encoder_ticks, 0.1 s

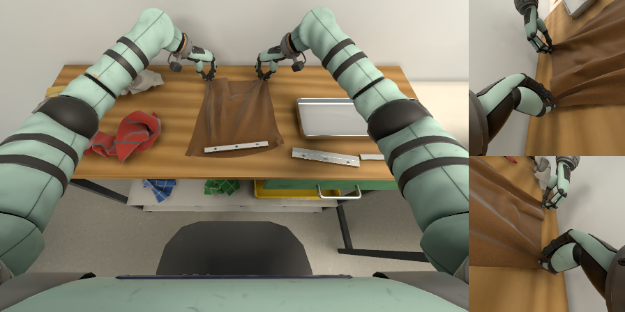R joints 69 31 -36 59 99 -79 -14, 649 -101 875, 1 2 -100, 46 89 3, 0, tips 13 36 103, 17 47 105, 3 47 104. L joints 71 32 -41 60 100 -75 -12, 649 88 875, 2 -2 -100, -47 88 -3, 0, tips 14 -35 103, 18 -47 105, 3 -46 104. Torso joints 213. Base. Head 0 55. Camera 147 0 1313, 43 0 -90, 0 -100 0
2831,2400,1635,2720,3178,1149,1886,0,13,36,103,17,47,105,3,47,104,2851,2408,1578,2728,3185,1193,1906,0,14,-35,103,18,-47,105,3,-46,104,213,0,0,2048,2047,2674

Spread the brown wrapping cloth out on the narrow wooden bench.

2834,2397,1636,2708,3179,1149,1877,0,14,43,100,17,39,102,3,45,103,2856,2403,1580,2706,3185,1196,1898,0,15,-44,100,17,-40,102,4,-44,103,213,0,0,2048,2045,2674
